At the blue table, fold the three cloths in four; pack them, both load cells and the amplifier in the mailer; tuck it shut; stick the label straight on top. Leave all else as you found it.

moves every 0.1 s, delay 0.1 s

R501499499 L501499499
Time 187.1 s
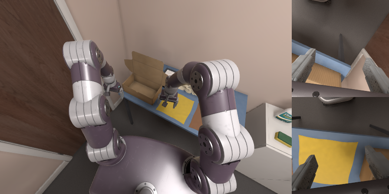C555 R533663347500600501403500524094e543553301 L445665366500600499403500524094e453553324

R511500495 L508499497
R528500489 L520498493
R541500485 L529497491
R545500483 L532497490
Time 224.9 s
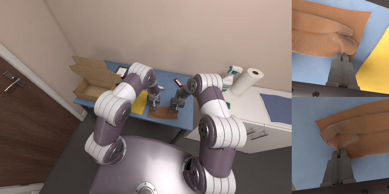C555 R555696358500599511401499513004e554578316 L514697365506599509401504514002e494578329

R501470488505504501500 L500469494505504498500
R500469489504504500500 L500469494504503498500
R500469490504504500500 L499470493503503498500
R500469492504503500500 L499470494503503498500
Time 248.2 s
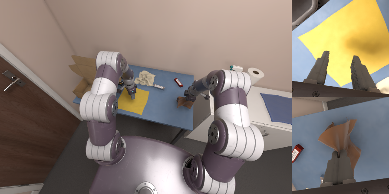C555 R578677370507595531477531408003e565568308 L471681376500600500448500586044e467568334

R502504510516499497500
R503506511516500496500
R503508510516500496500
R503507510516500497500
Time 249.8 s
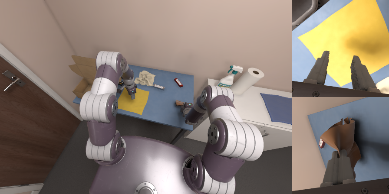C555 R576689363517557580485582445003e564588308 L471681376500600500448500586044e467568334

R495510476504500499500
R494510476504500499500
R494510476505500499500
R494510477505499500500
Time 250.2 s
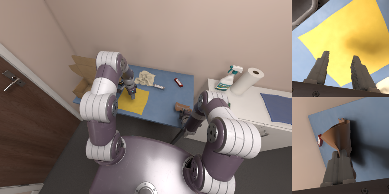C555 R574694353518552583486585450003e564595308 L471681376500600500448500586044e467568334

R494510476505499500500
R495510476505500499500
R495509477507500498500
R494509477508500498500
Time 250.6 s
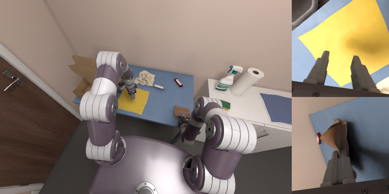C555 R571698344518547587487588455003e564604307 L471681376500600500448500586044e467568334

R494509476509500499500
R495508478508500499500
R497505486505500499500
R498501494
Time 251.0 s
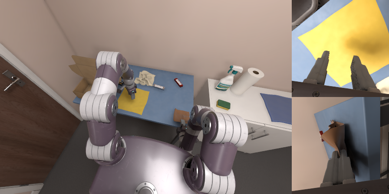C555 R569702334519536591489593466003e563617304 L471681376500600500448500586044e467568334

R499499498501500500500
R500499499
hold
hold
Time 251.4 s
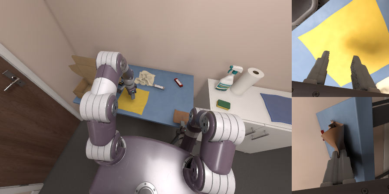C555 R569703333519534592489594468003e562619303 L471681376500600500448500586044e467569334

R499500496501500500500
R498501490503500500500
R497502487504500499500
R497502486504500499500
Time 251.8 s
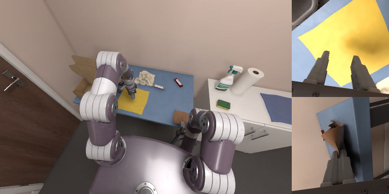C555 R568703331519533593489594469003e562621302 L471681376500600500448500586044e467569334

R496502486504500499500
R497502486505500500500
R498501490
hold
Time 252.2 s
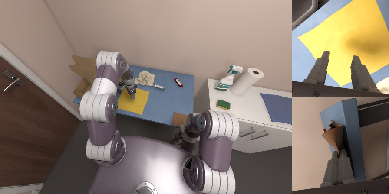C555 R567704326519527594490596475003e561627299 L471681376500600500448500586044e467568334

hold
hold
hold
R499500496498500500500
R499500494497500500500
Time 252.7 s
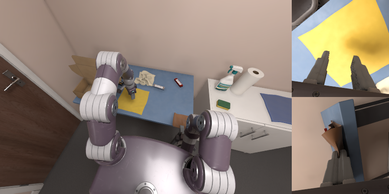C555 R567704325519526595490596475003e561628299 L471681376500600500448500586044e467569334

R498500492496500501500
R498500493496500501500e502496504
Re502499505
R500500498499500500500
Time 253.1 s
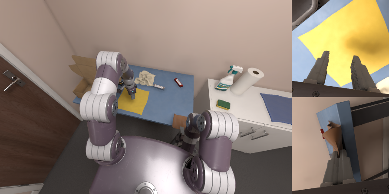C555 R566705322518532593489595470003e560627300 L471681376500600500448500586044e467569334

hold
hold
R500497498499500500512
R499495498
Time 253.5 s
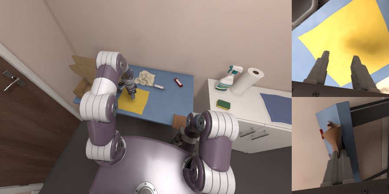C555 R566705322518533593489594469003e561627300 L471681376500600500448500586044e467568334

R499496498499500500500e502497506 Le500500501
R500498499e504502509 Le500500502
R500499499500500500515e504503508
R500497499499500500500e501499505
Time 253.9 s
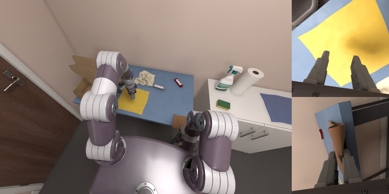C555 R566704322518534592489594467015e561626302 L471681376500600500448500586044e467569334

R499495497e500495503
R499495497499500501500e500495501
Re501497499 Le500502499
hold
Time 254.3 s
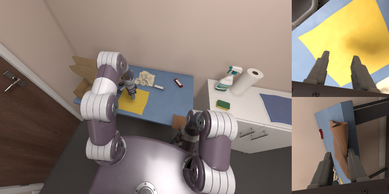C555 R566704321518536592488593466030e561626304 L471683376500600500448500586044e467569335

hold
hold
hold
hold
Re501504505 Le500500501
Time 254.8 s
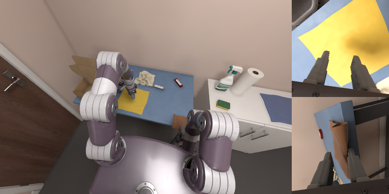C555 R566703321518536592488593466030e561625303 L471682376500600500448500586044e467569334

Re501507510 Le500500502
Re502509512 Le500500502
hold
hold
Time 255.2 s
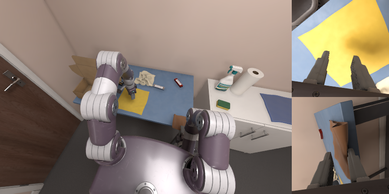C555 R566703321518536592488593466030e562627307 L471682376500600500448500586044e467569334

hold
B499500500
B491500500
B478500501
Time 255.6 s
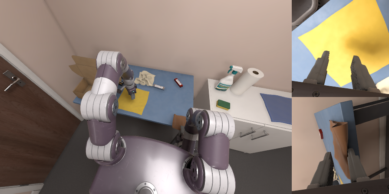C555 R566703321518536592488593466030e562627307 L471682376500600500448500586044e467568334

B468500501
B471500501
B484500500
hold
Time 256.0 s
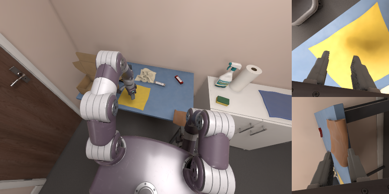C555 R566702322518535592488594467030e563628310 L471681377500600500448500586044e468568338

hold
hold
hold
hold
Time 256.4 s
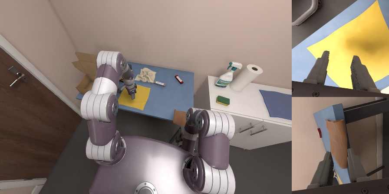C556 R565703320518536592488593466030e562627305 L471682376500600499448501586044e467569333

hold
hold
hold
hold
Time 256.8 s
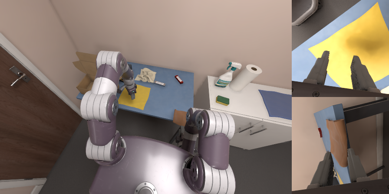C555 R566703321518536592488593466030e562627307 L471682376500600500448500586044e467569335

hold
R502485508501500499507 L504500498500503500500
R505473520501501499514 L508501499500507500500
R505474531497500501500e501452509 L510501500500508500500e504502500
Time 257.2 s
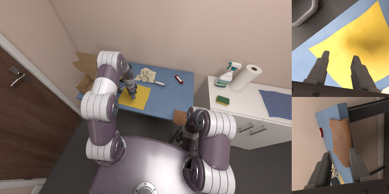C555 R566699324518535592489594467044e562625308 L472682376500600500451500587044e467569335

R503482535492499503500 L510501500500508500500
R499487529488498505500 L509501500501508500500
R495490521485498506503 L509502499500509500503
R492491517484499505500 L510501499500509500500
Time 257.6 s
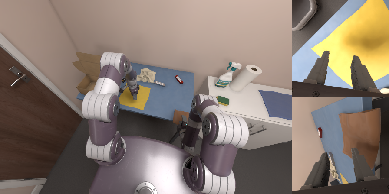C555 R567693336515547587485588455047e562605312 L476683377500600500462500592044e470570335

R491492516483499505500 L510501499500508500500
R492492516483499505500 L509502499501508500500
R493492516482499505503 L509502500501508500500
R493493514482499504500 L510501500500508500500
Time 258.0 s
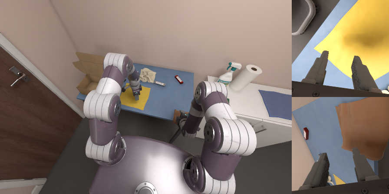C555 R563689344510567573480573435050e559585312 L480684377500600500473500596047e473571335

R494494512482499504500 L510501500500508500500
R495496510482499503500 L510501499500509500500
R496497509482500503500 L510501499500509500500
R497499507482500502500 L509501499500508499500
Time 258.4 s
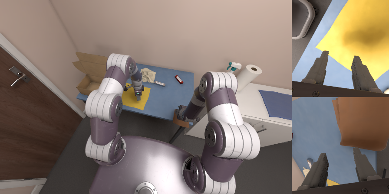C555 R561687349506582557478556420050e558571310 L484685377500600500484500599047e475572335

R498499507482500502500 L509502499500508499500
R496498507482500502500 L510502500500508500500
R496498507482500503500 L510501500500508500500
R497498507482500502500 L509501500501508500500
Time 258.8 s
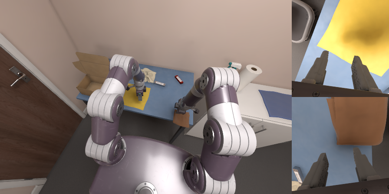C555 R560687352503594534476534409050e557567311 L488686377500600499496501600047e477574336

R496498507482500501500 L509501499501508500503
R486499510486500501500 L510501499500509500500
R474500513491500501500 L510501499500508500500
R465501516494500501500 L509501500500508500500
